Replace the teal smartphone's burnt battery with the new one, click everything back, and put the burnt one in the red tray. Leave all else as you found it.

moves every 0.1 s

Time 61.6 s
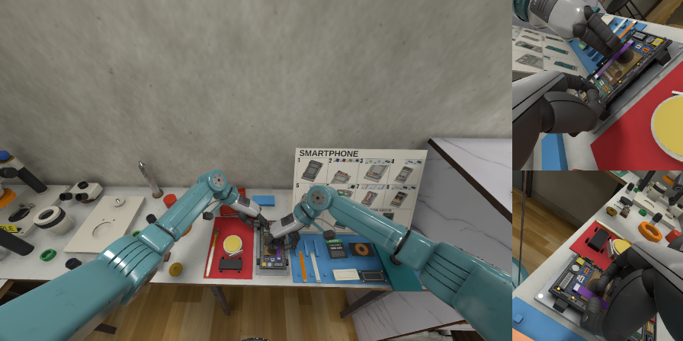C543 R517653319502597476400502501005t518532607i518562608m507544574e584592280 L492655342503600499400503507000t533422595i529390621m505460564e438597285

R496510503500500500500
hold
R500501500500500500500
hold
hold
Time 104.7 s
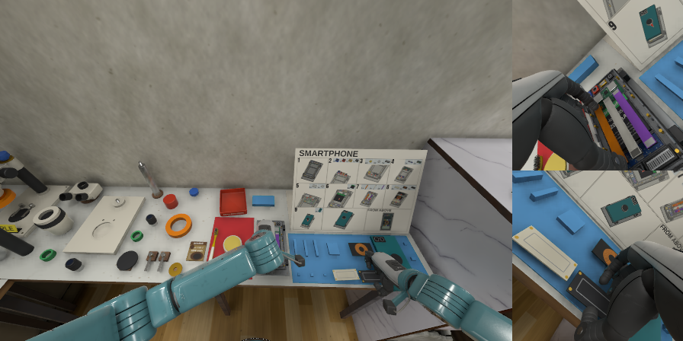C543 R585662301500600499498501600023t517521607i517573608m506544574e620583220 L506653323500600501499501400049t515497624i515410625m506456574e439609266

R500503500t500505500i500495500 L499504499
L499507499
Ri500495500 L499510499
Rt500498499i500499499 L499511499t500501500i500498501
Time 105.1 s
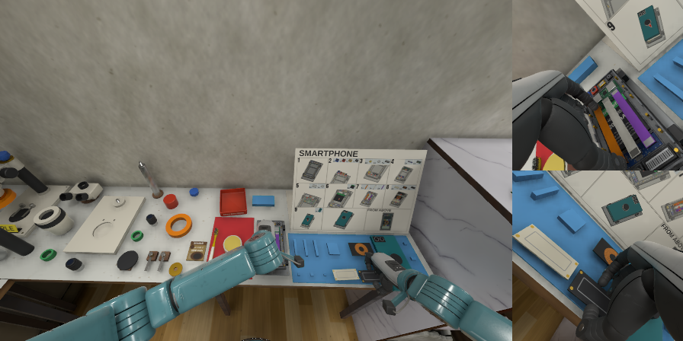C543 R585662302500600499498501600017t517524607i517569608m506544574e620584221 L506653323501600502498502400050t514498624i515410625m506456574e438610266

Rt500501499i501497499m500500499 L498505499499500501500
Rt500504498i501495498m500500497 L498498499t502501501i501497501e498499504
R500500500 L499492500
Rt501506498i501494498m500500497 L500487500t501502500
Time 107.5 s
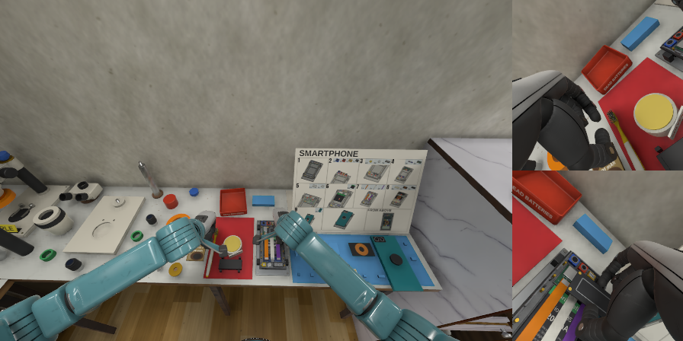C543 R514653335500600498502502600018t517524607i518568608m506545562e566612257 L463642324500600500498500400005t518469606i518442607m506457573e400602259

R480506510501500500500e483497510 Lt500496500i499498501
R491505504 Lt500500499i500501499
Lt501498498i501504498m500500498
Lt500499500i500499500m499500500
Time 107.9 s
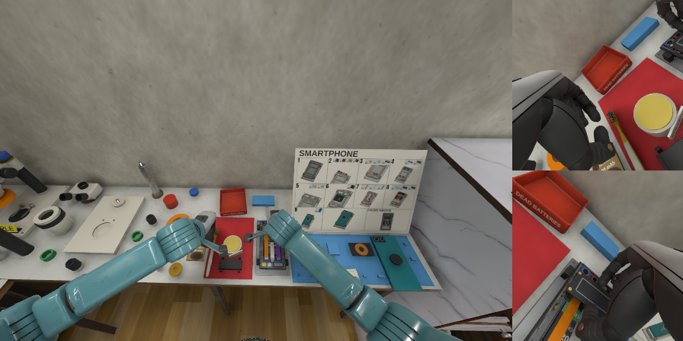C543 R510655336500600499502501600018t517524607i518568608m506545562e561611260 L463643324500600500498500400002t518467605i519443607m506457573e400602259

Li500499501m500500501
Lm500500501
R501501501
R501502501500501500500
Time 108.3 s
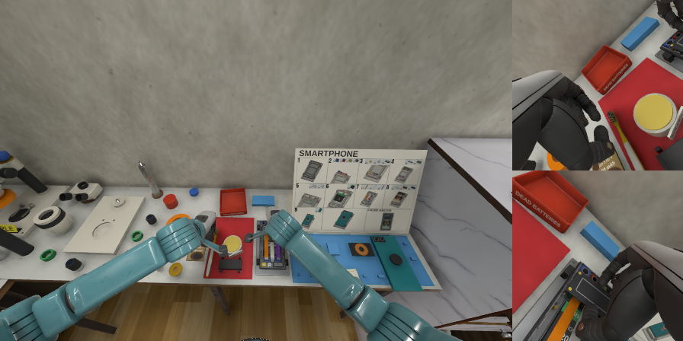C543 R510655336500600499502501600018t517524607i518568608m506545562e561611259 L463643324500600500498500400002t518466606i518441608m506457574e400602259

R501503500
R500503500
R500503500
R500503500
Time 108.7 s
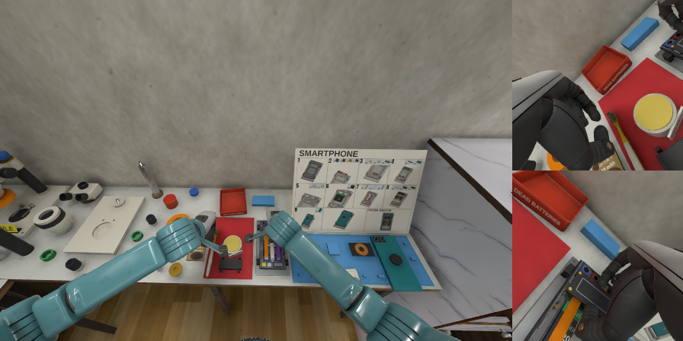C543 R510657337500600499503501600018t517524607i518568608m506545562e561611259 L463643324500600500498500400002t518466606i518441608m506457574e400602259

hold
Rt500504498i500495498
Rt500501500i500498500
Rt500499500i500501500
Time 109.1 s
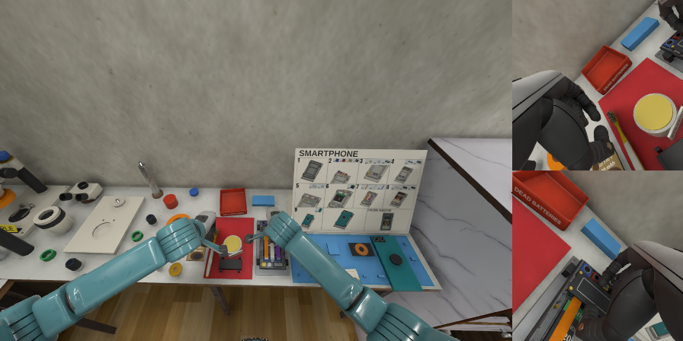C543 R510657336500600499503501600018t517524607i517568608m506545562e561611259 L463643324500600500498500400002t518466606i518441608m506457574e400602259

Rt500498500
Rt500497500i500503500
Rt500499500m500500501
Rm500499505
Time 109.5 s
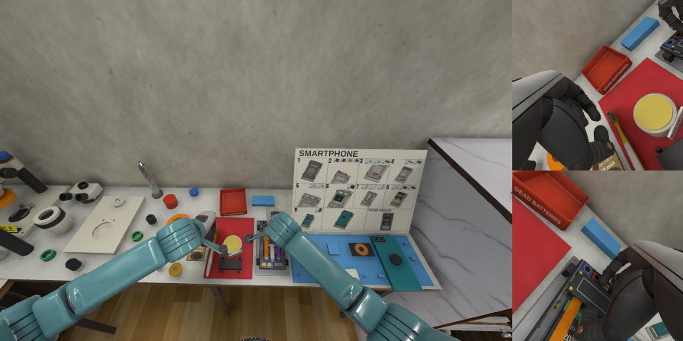C543 R510657336500600499503501600021t517522607i517571608m506545563e561611259 L463643324500600500498500400002t518466606i518441608m506457574e400602259

Rm500499506
Rm500500506
Rm500500506
Rm500500506
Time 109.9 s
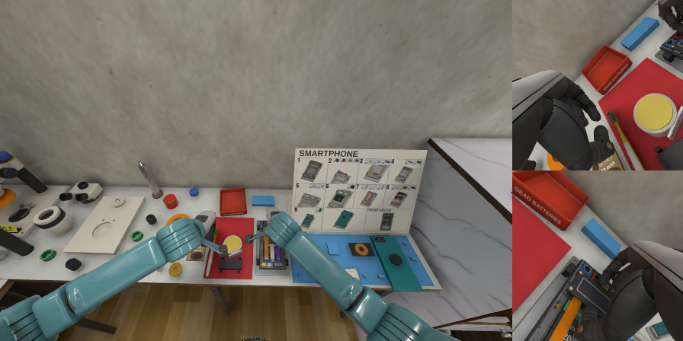C543 R510657336500600499503501600021t517522607i517571608m506544571e561611259 L463643324500600500498500400002t518466606i518441608m506457574e400602259

R501499500 Lt500498500i500502500
R504494499 Lt500497499i500503499m500500499
R510490498 Lt500498500i500501500m500499500
R524491496e523500496 Lt500497499i500503499m500500499
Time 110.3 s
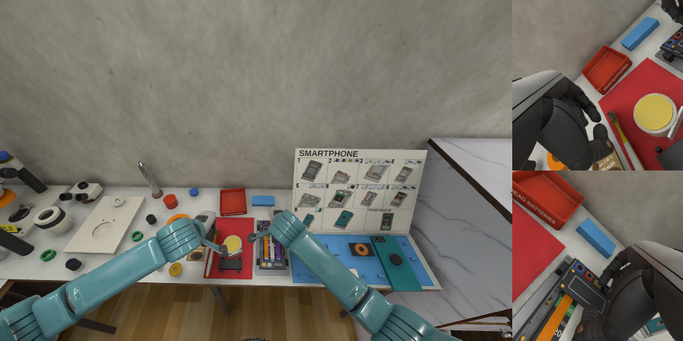C543 R514654336500600499503501600021t517522607i517571608m506544574e563611259 L463643324500600500498500400000t518464606i518442608m506456574e400602259

R538496493t499498500i499503500e536499492 L501500501t500500501i500500501m500500501
R549500490t499495500i499506500e543497486 L508501502t500499499i500503499m500501500
R555502489e546495480 L517502504t500501501i500499501m500500501
R558503488e546491478 L528504507i500499500
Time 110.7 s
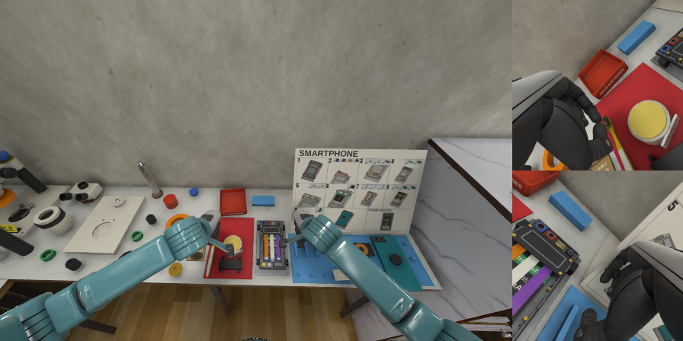C543 R535654332500600499503501600028t517518607i516577608m506544574e580610253 L468643325500600500498500400000t518463606i519443608m506457574e404603261

R559504488 L538506510
R560504488 L548507513
R559504488 L554508514
R559503488 L556508515500500500500e552501520
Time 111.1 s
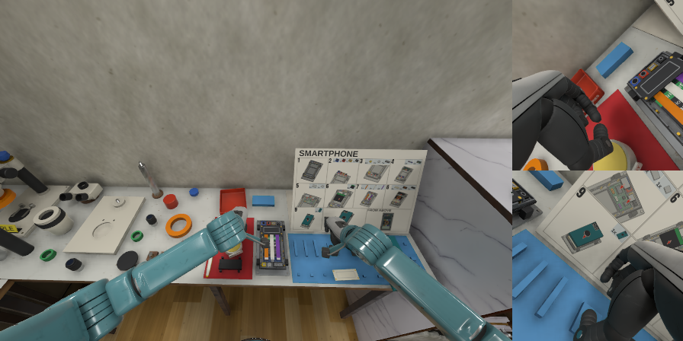C543 R561656327500600499503501600028t516517607i516577608m506544574e599604243 L489647331500600500498500400000t518464607i519442608m506457574e422607268

R557503489 L555509515e551497519
R551504490500499500500 L549510513e547495514
R543504491 L540511510
R530506494 L525513507
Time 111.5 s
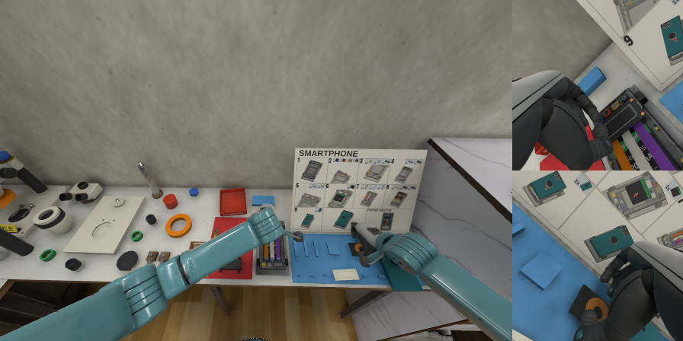C543 R581657323500600500502500600028t516517607i516577608m506544574e612593235 L508651336499600500498500400000t518464607i519442608m506456574e442605274

R519507496 L512515503
R508505498 L504510501
hold
R500501500
hold
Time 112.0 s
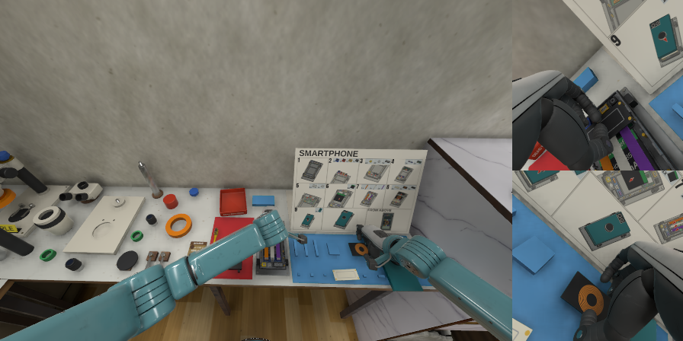C543 R585659322500600499502501600028t516517607i516577608m506544574e614591234 L510654336500600500498500400000t518464607i519442608m506456574e446604274

L499501500
R500502500 L499504500
R500504500 L500508500
R500505500500499500500 L500509499
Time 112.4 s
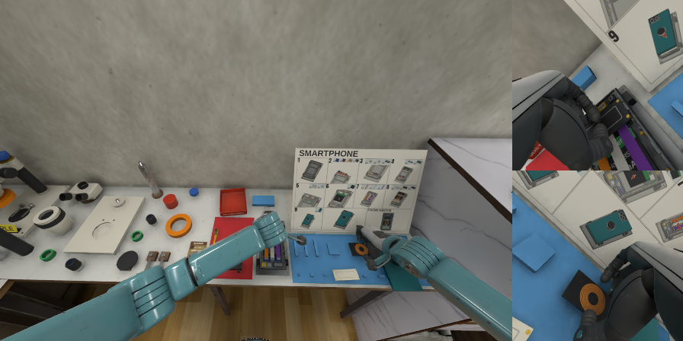C543 R585660322500600499502501600028t516517607i516577608m506544574e614592234 L510656337500600500498500400000t518464606i519443607m506456574e446605274

R500505500 L500508499
R500505501 L499511498
R501505501t500504500i500497500 L499514498
R501504501t500506500i500495500 L499516498
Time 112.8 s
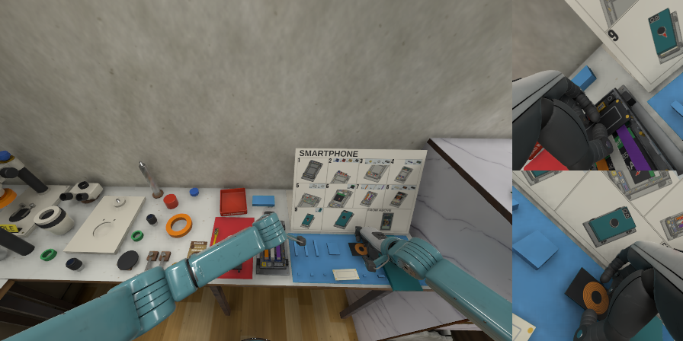C543 R585662322500600500501500600026t516519607i516576608m506544574e614592235 L510657337501600501498501400000t517464605i519443606m506456574e446605274

Ri500495500 L499516498t500499500i500500501
R500501501t500502500 L499509498t501500501
Rt500500499i500498499 L499500498t500501501i499498502
Rt500503498i501496498m500500497 L500492498t500502502i499498502
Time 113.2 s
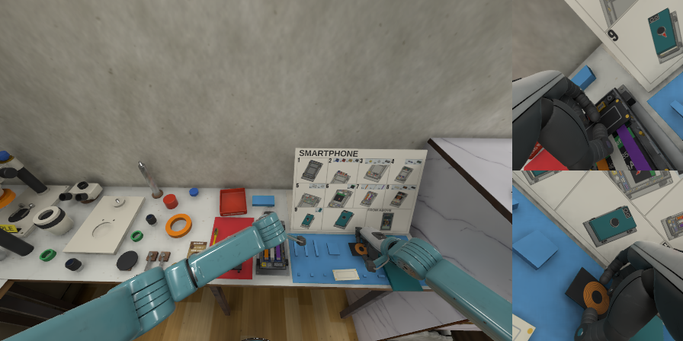C543 R585662322500600499501501600025t516519607i516573608m506544574e613592234 L510656336500600500498500400000t518464605i518442607m506456574e446605273

Rt500505498i501495498 L500487499
Rm500500497 L500490500
Ri501494499m500500497
Rt501506499m500500497
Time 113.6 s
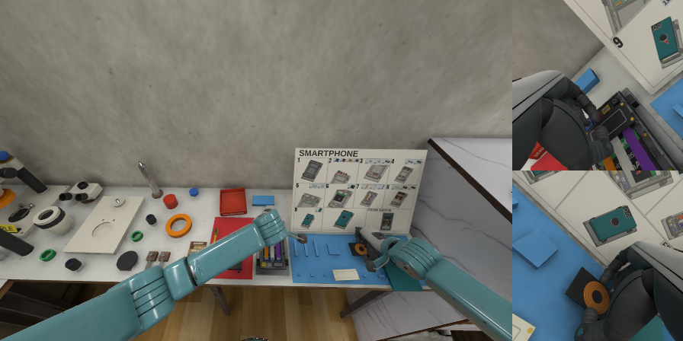C543 R585662322500600499501501600024t516520607i517574608m506544570e613592234 L510653336500600500498500400002t517466607i518441608m506456574e446605274

Rt500506499m500500497 L500499500
R500500500 L499498500
R498494500m500500497 L493493499
R493488500 L484489496e482501501
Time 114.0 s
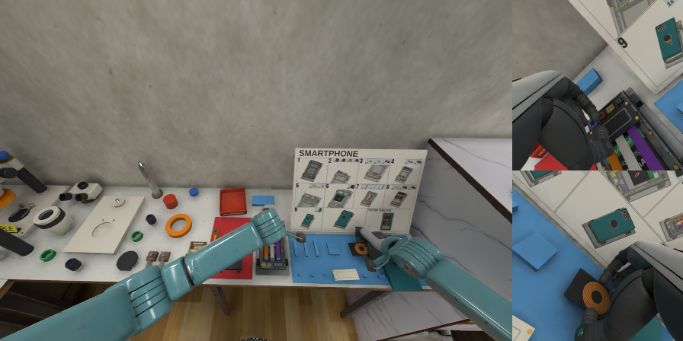C543 R584660322500600499501501600024t516520607i517573608m506544566e614592234 L508651336500600500498500400002t517466607i518441608m506456574e444605274

R480486500 L471490492
R465488501t501506498m500500497 L460494490
R451492501 L451497488
R443495502e471524513 L447497486
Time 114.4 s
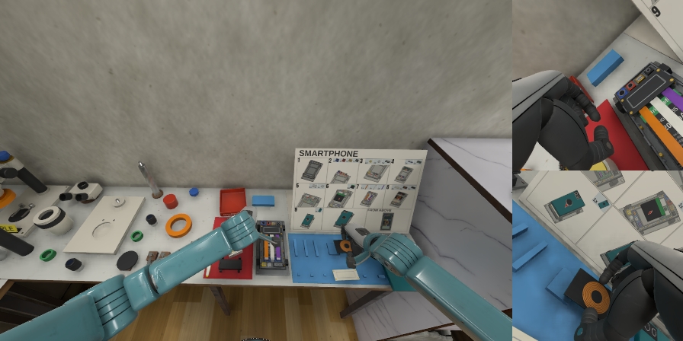C543 R568656322500600499501501600024t517520607i517574608m506544563e608597236 L490648331500600500498500400002t517466607i518441608m506456574e429607270

R440496502 L446498486
R439496502 L448498487e451493483
R439496501 L455498489e457491485
R439496501500501500500 L463498491e465490487
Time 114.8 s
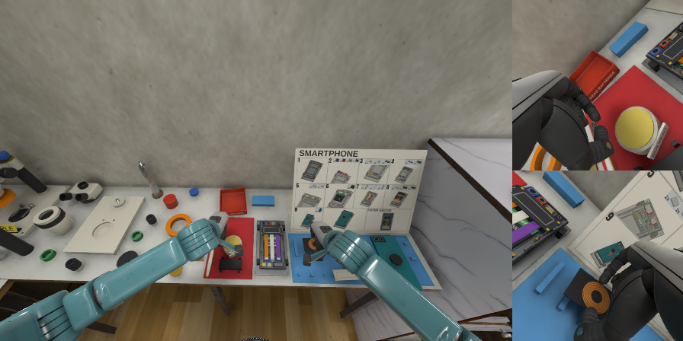C543 R542654323500600499501501600024t517520607i517574608m506544563e592608242 L469647326500600500498500400002t517466607i518441608m506456574e408605262

R440497502 L472499493
R441497502 L481499495
R447498501 L490500497
R455499501
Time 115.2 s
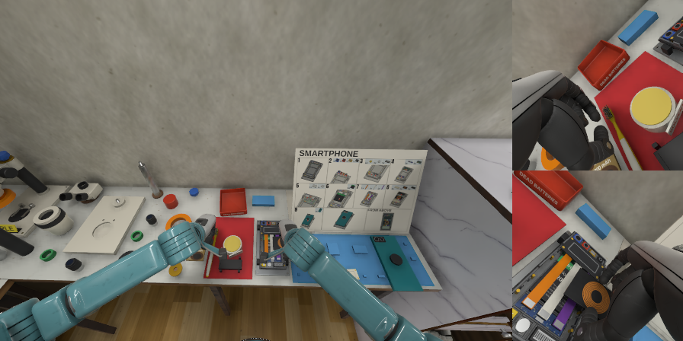C543 R517653323500600499502501600024t517520607i517574608m506544563e572613248 L462647324500600500498500400002t517466607i518441608m506456574e400602258

R469503500e477502508
R481506500e487500505
R492505500
R498502500
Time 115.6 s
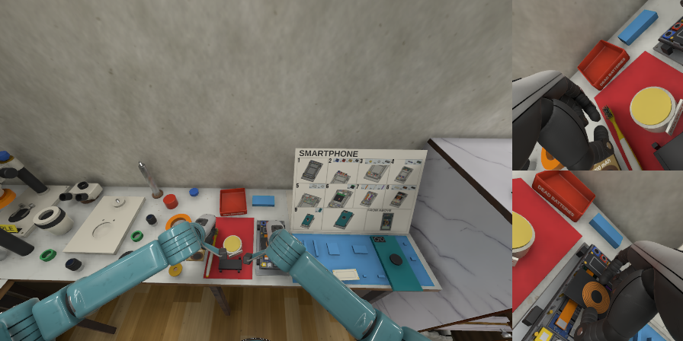C543 R510655323500600499502501600024t517520607i517574608m506544563e565614251 L462647324500600500498500400002t517466607i518441608m506456574e400602258

hold
hold
R500501500500501500500
R500503499
R500503499
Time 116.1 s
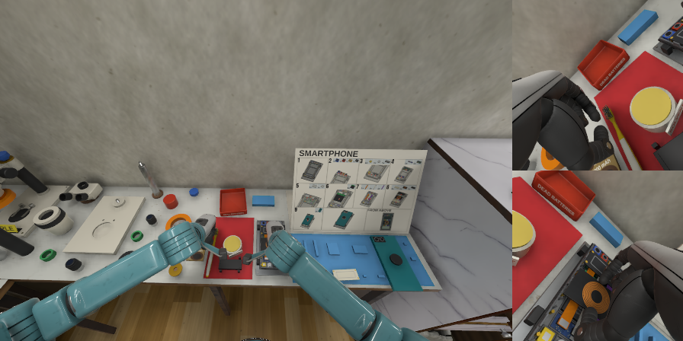C543 R510656323500600499503501600024t517520607i517574608m506544563e565614250 L462647324500600500498500400002t517466607i518441608m506456574e400602258

R500503499500501500500
R500503500
R500503500
R500502500
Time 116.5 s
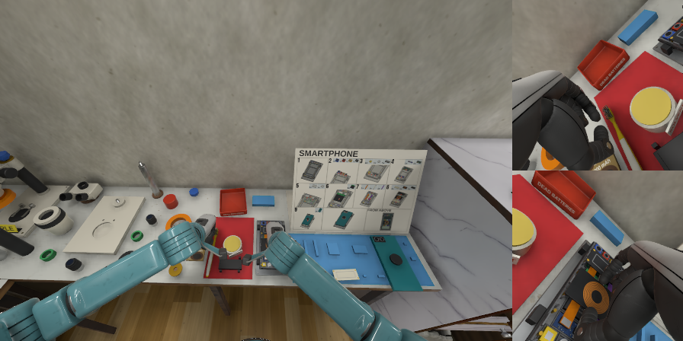C543 R510657323500600499504501600024t517520607i517574608m506544563e564614250 L462647324500600500498500400002t517466607i518441608m506456574e400602258

Rt500504499i500495498m500501500
Rt500501500i500498500
Rt500499500i500501500m500499500
Ri500502500m500499500
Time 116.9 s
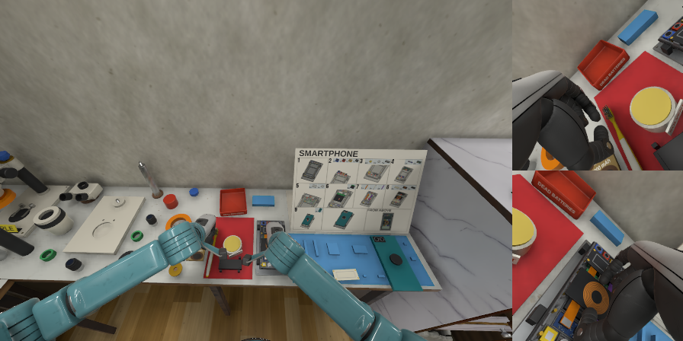C543 R510657323500600499504501600025t517519607i517574608m506544563e564614250 L462647324500600500498500400002t517466607i518441608m506456574e400602258

Rt499498500
Rt500499500
Rt500499500
Ri500501501
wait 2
R503495499i500501500 Lt500498499i500501500
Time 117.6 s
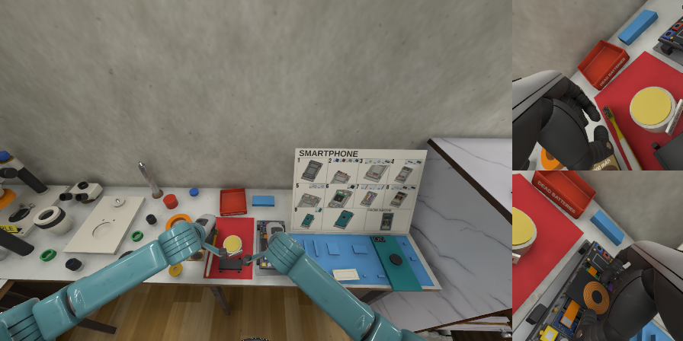C543 R510657323500600499504501600027t517518607i517575608m506544563e564614250 L462647324500600500498500400002t517466607i518441608m506456574e400602258

R509490497 Lt501495498i501504499m500500498
R521491492m500500504 Lt500498499i500501499m500500499
R534496487t500503500i500497500m500500511 L501500500t501495498i501504498m500500498
R544501483t500504499i500496498 L508500500t501493497i501506497m500500497
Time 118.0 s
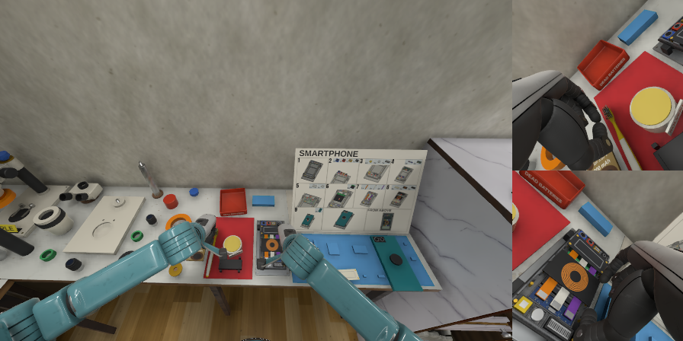C543 R521654319500600499504501600025t517519607i517575608m506543570e572614246 L462647324500600500498500400000t518461605i519444606m506456573e400602258

R550503481500499500500t500512497i501489496m500500504e547491476 L517501500
R553504479t500503500i500498500m500500502e551486474 L528501499t499504502i499497502m500500502
R554504479t500506499i501493499m500500499e550481473 L538502499m500500502
R554504479t500495501i499503502m500500502 L548503499m500500502
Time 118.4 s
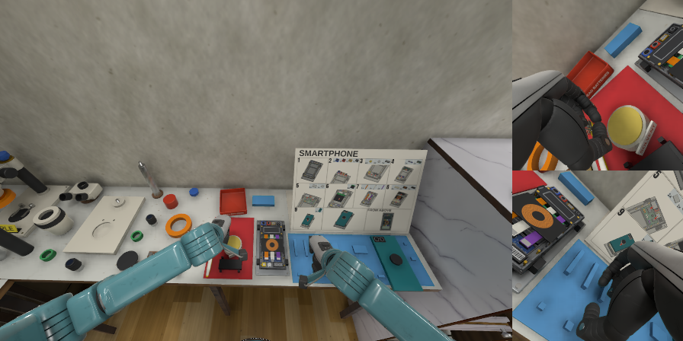C543 R544655310500600500503500600015t517526606i517567606m506543573e593608235 L476648323500600500498500400000t518462606i519443607m506457573e410606261

R552504480t500497501 L555503499m500500502
R546505482 L558503499
R538505485499500500500 L556503498e549503511
R526506490 L550504499e543499510
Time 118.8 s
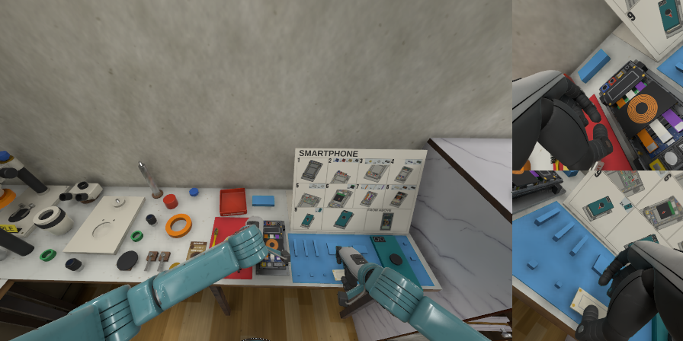C543 R562657303500600499502501600020t517522607i517571608m506543574e609597225 L500649323500600500498500400000t517464606i518443608m507457574e431609266

R516508494 L540508499
R507506497500500500500 L526512500
R502502499 L513513499
R500500500 L504509500
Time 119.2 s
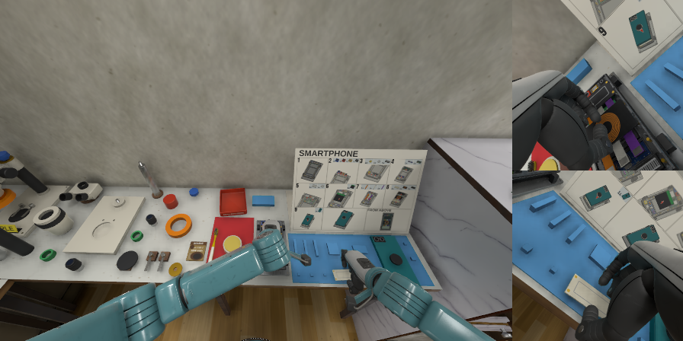C543 R565659302500600499502501600020t517522607i517571608m506543574e611594223 L510654323500600500498500400000t517464606i518443608m507457575e442609267

hold
hold
hold
R500502501500498500500 L499504499
R500504501500496500500 L499508499
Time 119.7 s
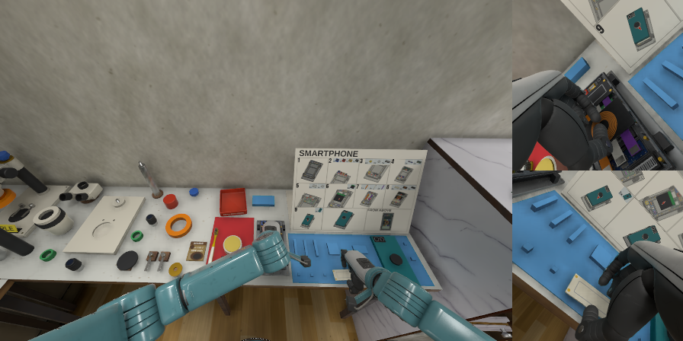C543 R565660302500600499500501600020t517522607i517571608m506543574e612594223 L510656323500600500498500400000t517464606i518443608m507457575e442609267

R501505501500496500500 L499509499
R500505501500496500500 L500508500
R500505501500497500500 L500510499
R500505501t500503500i500497500 L499512499t500500501
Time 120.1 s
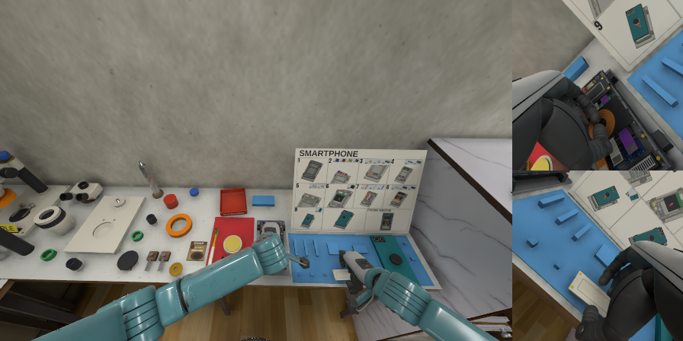C543 R565662302500600499496501600020t517522607i517571608m506543574e612594225 L510657323501600501498501400000t517464605i519443606m507457575e443609266

Rt501505500i501495500 L499514498i499499502
L499515498i499498502
Ri501495500 L500508498
R501501501t500498500i500499500 L500499499t500501502
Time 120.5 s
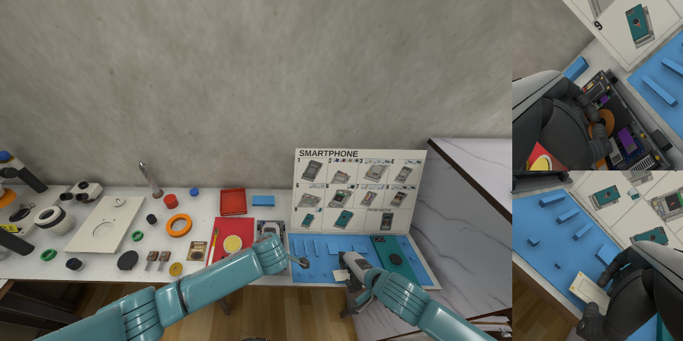C543 R565662302500600499496501600014t517526607i518566608m506543574e612594224 L510657323501600501498501400000t517463605i519442606m506457575e442609266

Rt500500499i500498499m500500499 L500492500i499498502
Rt499503498i500497498m500500497 L500487500t500502501
Ri500498499 L500489500
Rt500504499i501496499m500500497
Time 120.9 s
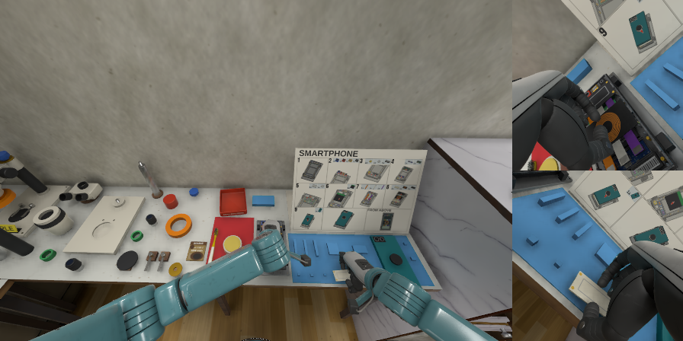C543 R565662302500600499496501600014t517526606i517567608m506543572e612594224 L509653323500600500498500400002t517465607i518441608m506457575e442609266

Rt500504499i501494499m500500497
Ri501494498m500500497
R500499500t500505498i501493498m500500497 L499499500
R498494500 L493494500e492499503
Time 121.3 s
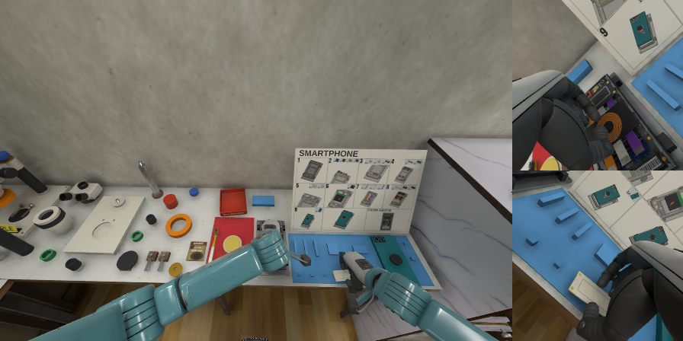C543 R565662302500600499496501600014t517526607i518566608m506544568e612594224 L509652323500600500498500400002t517465607i518441608m506457575e442609266

R495489501m500500497 L485489500e484499503
R483486503 L472490501e474500500
R470487505500501500500m500500497 L461494501e465501496
R457491507500502500500 L451497501e456499493
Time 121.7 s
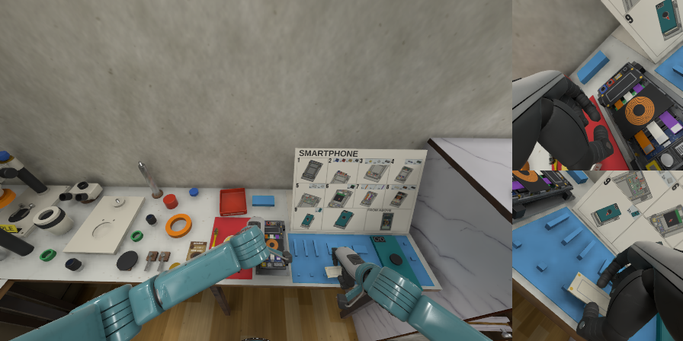C543 R556656304500600499497501600014t517526607i518566608m506544565e609597226 L496649323500600500498500400002t517465607i518441608m506457575e431609266

R449494508500502500500 L446497502
R444495508500502500500m500501498 L446497501
R443495508500502500500 L449498501
R443495508e451522520 L455498501
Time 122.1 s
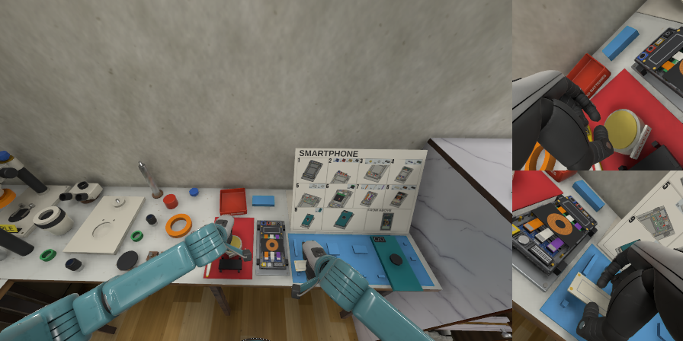C543 R532654307500600499500501600015t517526607i518566608m506544563e589610232 L473648323500600500498500400002t517465607i518441608m506457575e412606261

R446496508500502500500e453516520 L462498501
R452497507 L472499501
R460499506501501500500 L481499501
R472503504 L491500500
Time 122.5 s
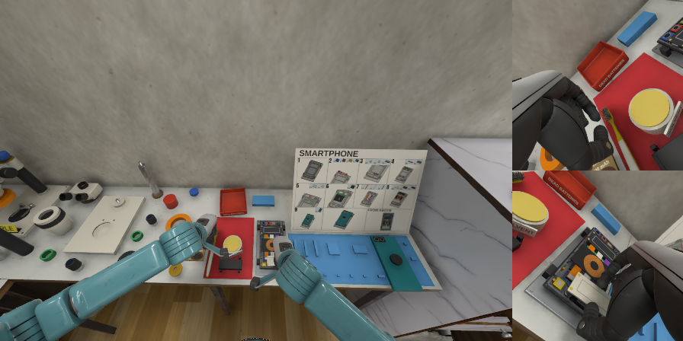C543 R513653310500600499502501600015t517526607i518566608m506545563e571615239 L462647324500600500498500400002t517465607i518441608m506457575e401603258

R483506503
R493505501
R498502500
hold
hold
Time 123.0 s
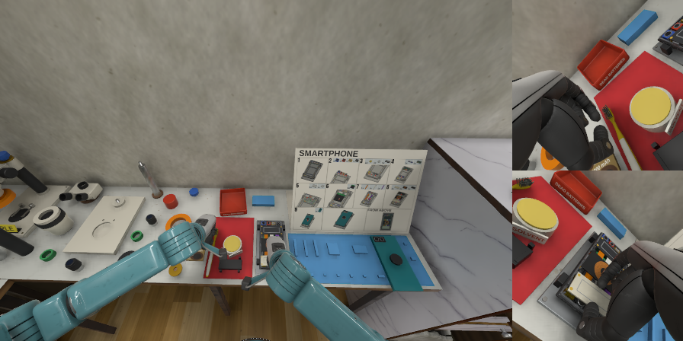C543 R510655310500600499501501600015t517526607i518566608m506545563e567616240 L462647324500600500498500400002t517465607i518441608m506457575e400602258

R500501500500502500500
R500503500500503500500
R500504500500503500500
R500503500500502500500
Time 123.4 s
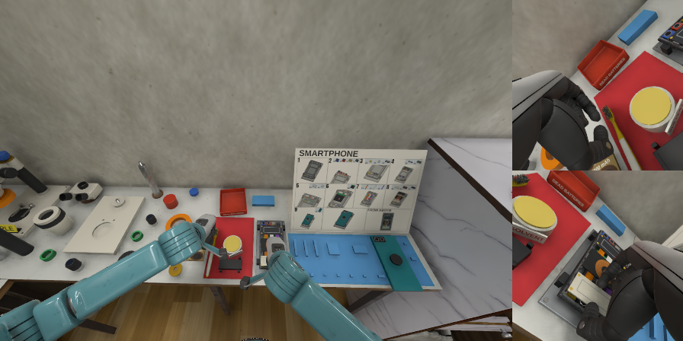C543 R510656310500600499505501600015t517526607i518566608m506545563e566616240 L462647324500600500498500400002t517465607i518441608m506457575e400602258

R500503500
R500503501
R500502500
Rt500504498i501495497
Rt500501499i500498499
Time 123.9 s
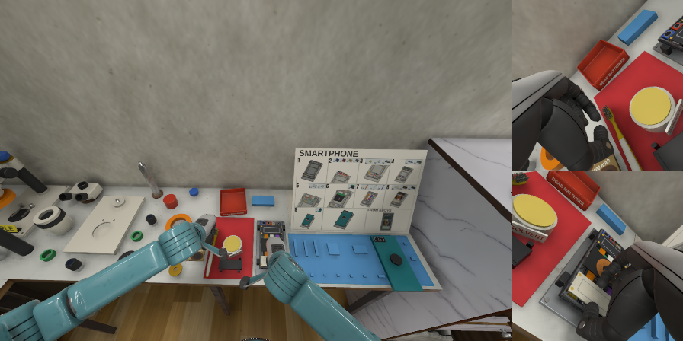C543 R510657310500600499506501600015t517526607i517567608m506545563e565616240 L462647324500600500498500400002t517465607i518441608m506457575e400602258

Rt500499500i500501500
Rt500498500i500501500
Rt500497500i500502500
Ri500503500
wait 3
Ri499502501
